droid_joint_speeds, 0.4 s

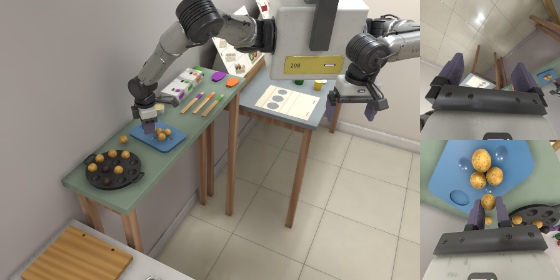R joints 124 22 122 118 -106 -37 -53, 239 -590 998, 0 0 -100, 94 33 0, 24. L joints 114 14 -97 90 114 -89 75, 493 -12 1230, 0 0 -100, 0 -100 0, 94. Torso joints 549. Base. Camera 1282 -386 1793, -77 1 -63, 1 100 0

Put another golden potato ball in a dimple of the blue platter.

[-0.07, 0.17, 0.18, -0.07, 0.11, 0.15, -0.08, 0.75, -0.01, 0.00, 0.00, 0.01, -0.01, 0.01, 0.00, 0.00, 0.005, 0.000, 0.000, 0.000]
